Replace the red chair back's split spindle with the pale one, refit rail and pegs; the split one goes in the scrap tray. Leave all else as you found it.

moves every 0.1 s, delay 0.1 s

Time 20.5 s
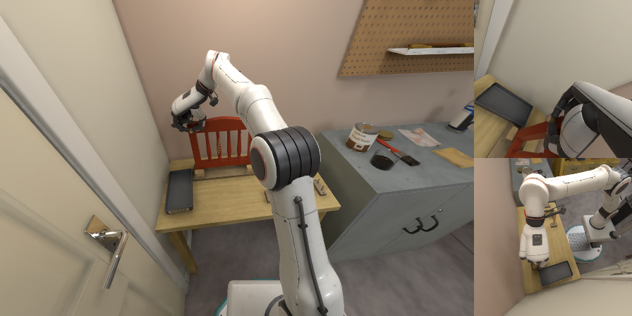C541 R450601409500598519400501494000t525550654i526581656m509562594r486558584l470558575e520551308 E500541

R502500497i503485492r499502498
R502500496m500502498l500501499
R502500494
R502500493r500502499
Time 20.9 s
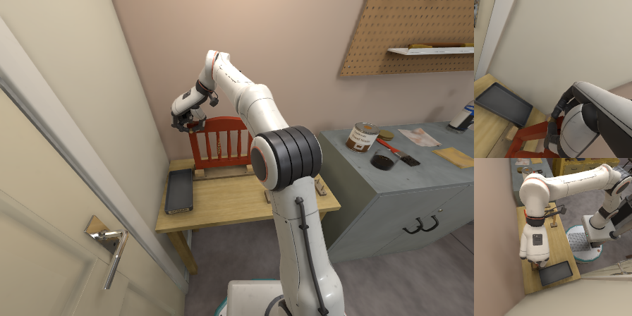C541 R450601408500598519400501494001t524551654i526582656m509563590r486559580l469559572e520551307 E500541

R502500491
R502500490
R502500488
R502500488
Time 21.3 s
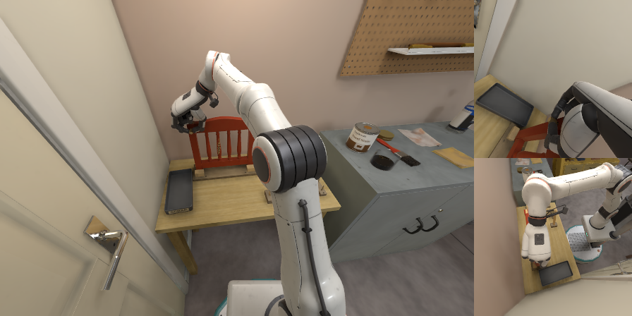C542 R451601407500598519400501494001t524551654i526582657m509564589r486561580l469559572e521549305 E500541

R502499487
R502499487
R502499487
R501499489
